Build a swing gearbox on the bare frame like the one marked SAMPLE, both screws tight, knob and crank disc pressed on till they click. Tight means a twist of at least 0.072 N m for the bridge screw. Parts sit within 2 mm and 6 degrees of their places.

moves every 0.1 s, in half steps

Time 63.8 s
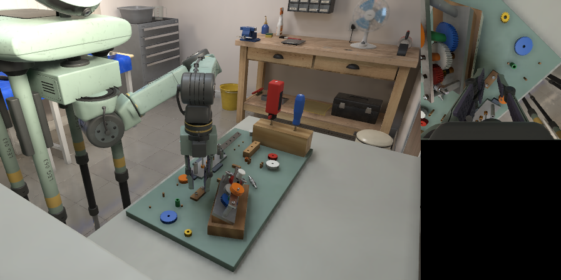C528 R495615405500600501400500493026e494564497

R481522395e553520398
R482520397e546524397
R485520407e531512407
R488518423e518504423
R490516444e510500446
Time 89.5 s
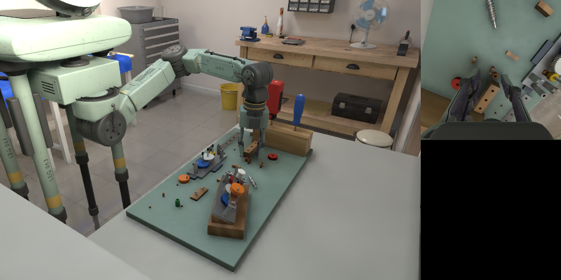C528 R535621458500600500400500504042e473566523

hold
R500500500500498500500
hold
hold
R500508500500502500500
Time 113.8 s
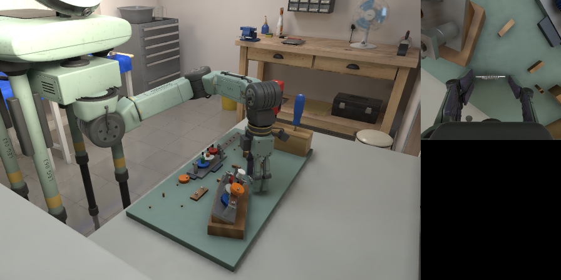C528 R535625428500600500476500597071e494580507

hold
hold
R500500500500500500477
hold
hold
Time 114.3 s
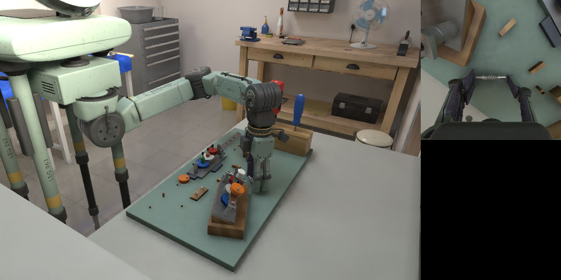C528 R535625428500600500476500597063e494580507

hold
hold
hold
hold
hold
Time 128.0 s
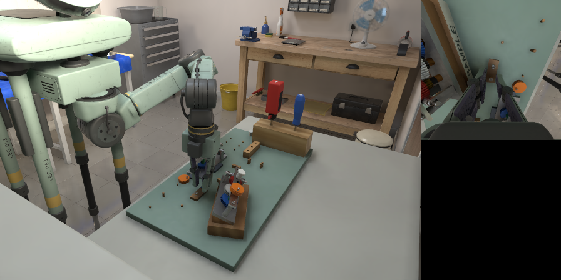C528 R497620416500600500408500539020e490566505

hold
hold
hold
R500506500
R500512500
R500514500
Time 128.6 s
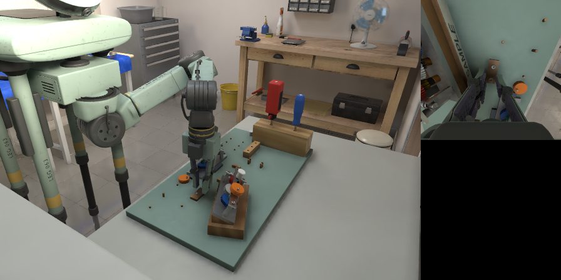C528 R497621416500600500408500539020e490567506

R500512500
R500508500
R500506500
hold
hold
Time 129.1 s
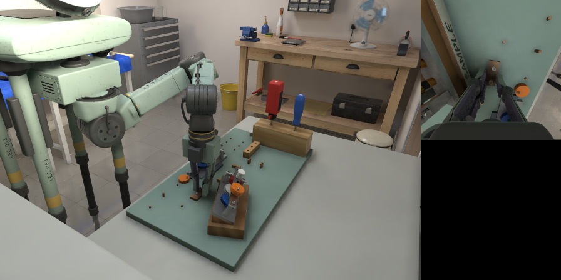C528 R497623416500600500408500539020e490568506

R498500501500500500480
hold
hold
hold
hold
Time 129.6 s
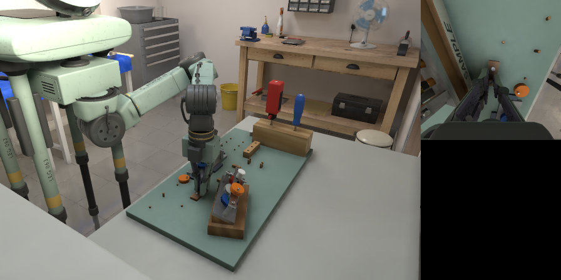C528 R497623416500600500408500539008e490568506

hold
hold
hold
hold
hold
R500480500500498500500
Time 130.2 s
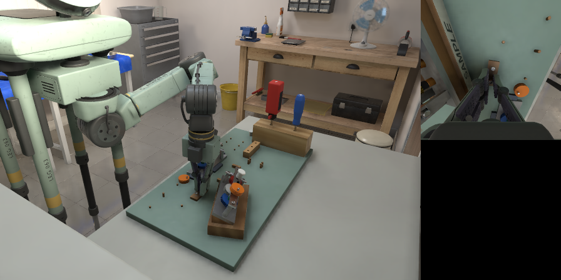C528 R497623416500600500408500539008e490568506

R502462506500496500500
R508456531500492500500e473482524
R517464562500490500500e457492548
R523470581500490500500e450508564
R525476593502490499500e445516566
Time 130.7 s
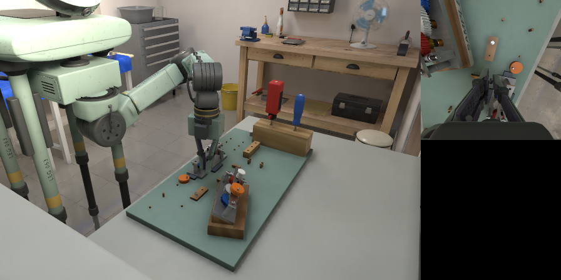C528 R501613430500600499405500532008e482567515

R524480596503490501500e443516560
R524480596503490501500e443516556
R527478597500490500500e443518551
R526480595502490499500e434498544
R522488586502490499500e430482535
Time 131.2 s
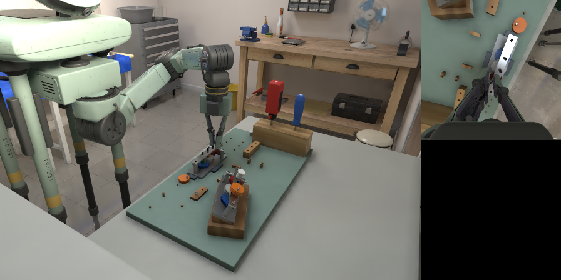C528 R508608455500600500403500523008e466570530

R519494572502490499500e445486525
R511508543500492500500e472504516
R506518519502494499500e489508509
R502516506502496499500e500504500
R500508500e500502500
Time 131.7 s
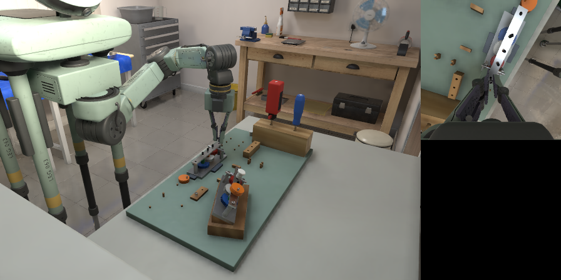C528 R510610463500600500401500517008e458570534

hold
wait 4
R500502500
R500504500501500502500
R500506500
R500506500
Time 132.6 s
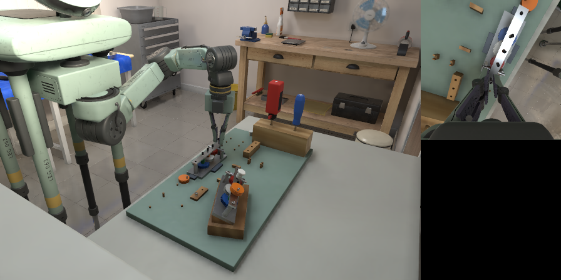C528 R510611463499600500401499517008e458570534

R500506500
R500506500
R500508500
R500508500
R500506500499500498500
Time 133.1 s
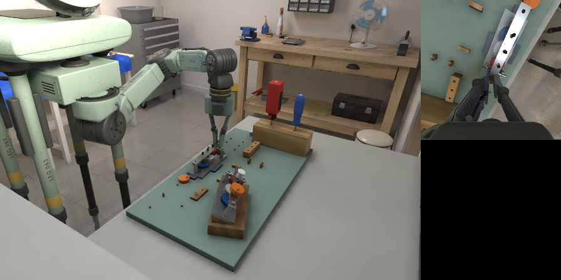C528 R510613463499600500401499517008e459572535

R500502500
hold
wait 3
R498498501
hold
hold
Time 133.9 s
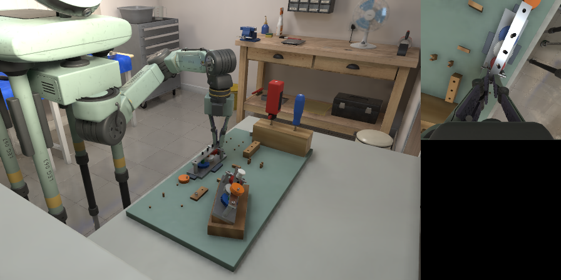C528 R510613463500600500401500517008e458572535

hold
R500498500500500500510
R500498500500500500507
hold
hold
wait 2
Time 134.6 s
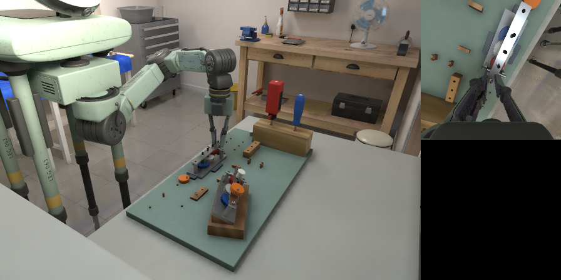C528 R510613463500600500401500517015e458572535

R498482494
R493466483
R485468454e521466476
R477484423500500500505e535460464
R474502405e548464454
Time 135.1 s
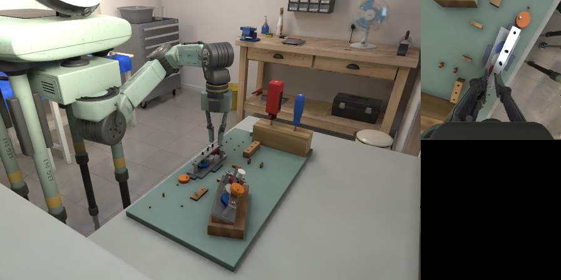C528 R507607454500600500401500517016e462566530

R470514396
R468520396e575500445
R467522394498500501500e580504437
R470522396e573498429
R469524398e577510423
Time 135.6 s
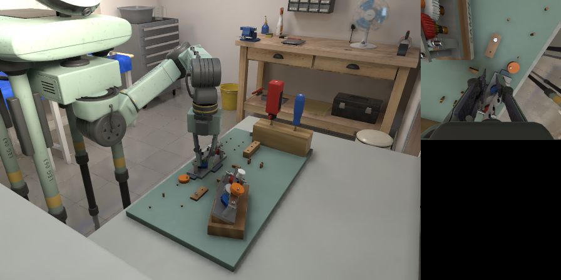C528 R499612427500600501401500517020e481562514

R474526409e567516427
R479528429
R485528452
R491524473e525522477
R499516492e520532490
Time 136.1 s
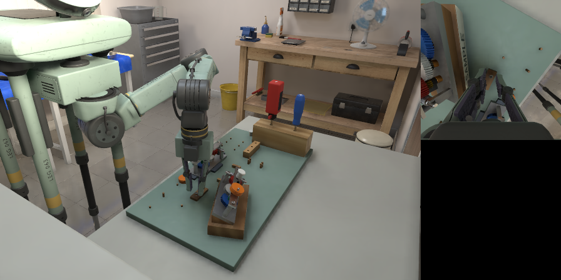C528 R493619410500600501401500517020e493565500

R501508497e514530498
hold
R500500500
hold
hold
R500506500
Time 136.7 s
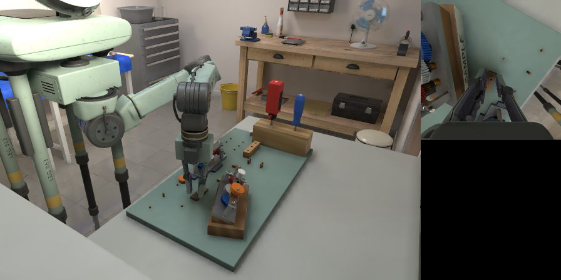C528 R494620410500600500401500517020e495569499

R500512500
R500514500
R500512500
R498510501
hold
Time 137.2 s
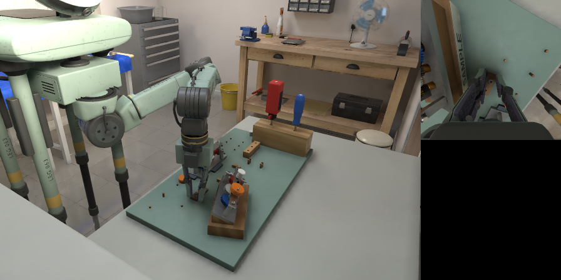C528 R493623410500600500401500517020e496571500

hold
hold
R500500500500500500480
hold
hold
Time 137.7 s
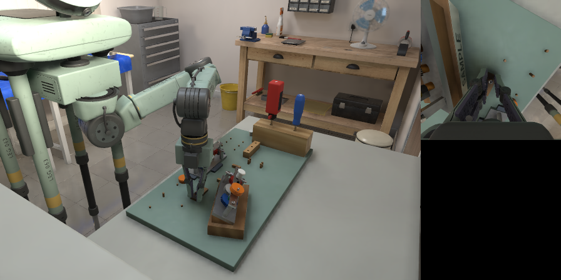C528 R493623410500600500401500517010e496571500

hold
hold
hold
hold
hold
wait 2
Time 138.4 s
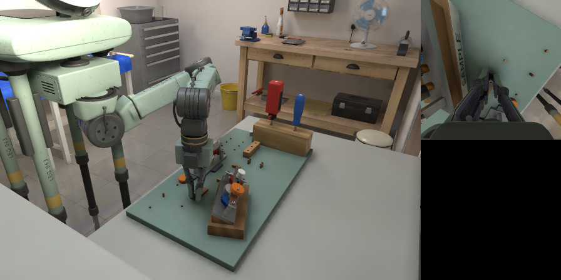C528 R493623410500600500401500517008e496571500

R500484500
R500466504
R499458529
R499458555e466492549
R497464572e455498564
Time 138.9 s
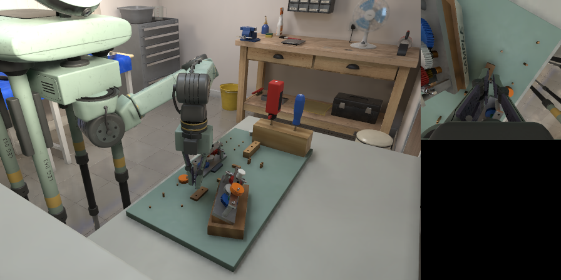C528 R493615415500600499401501517008e491569505

R494472580
R495478578
R497484566e450502553
R498492548e451484539
R497498529e465484525
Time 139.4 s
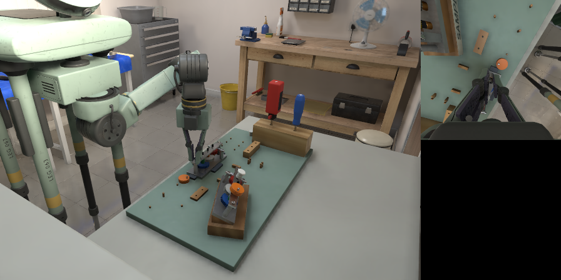C528 R492609434500600499401500517008e478570521

R500502515e481490512
hold
hold
hold
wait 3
R500502500501500502500
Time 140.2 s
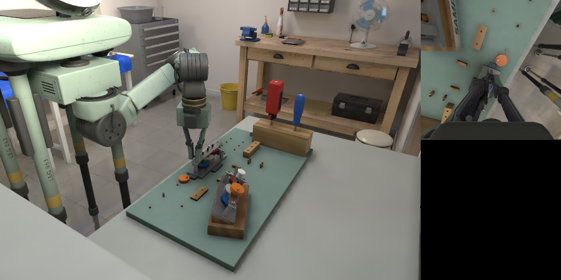C528 R492610435500600500401500517008e476569522

R500504500502500504500
R500506500
R500506500
R500506500
R500508500
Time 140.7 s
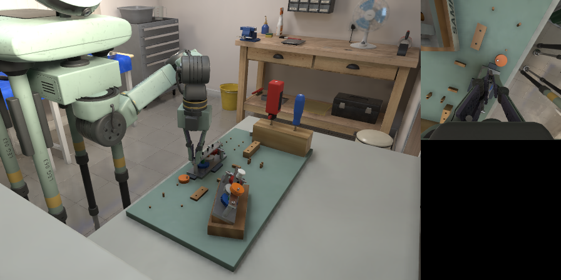C528 R492611435498600501401498517008e477569522

R500508500499500498500
R500508500498500496500
hold
hold
R500500500
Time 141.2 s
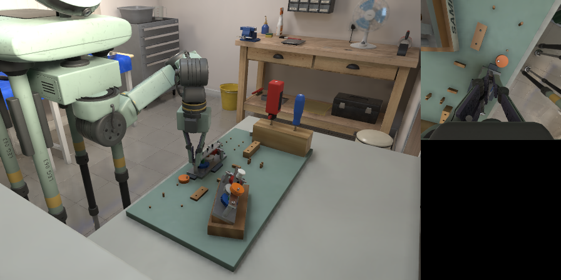C528 R492613435500600500401500517008e476570523

hold
R500500500500500500510
R500500500500500500507
hold
hold
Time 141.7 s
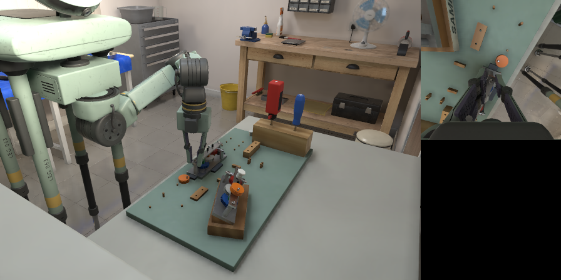C528 R492613435500600500401500517018e476570522

hold
hold
hold
hold
hold
R502482506
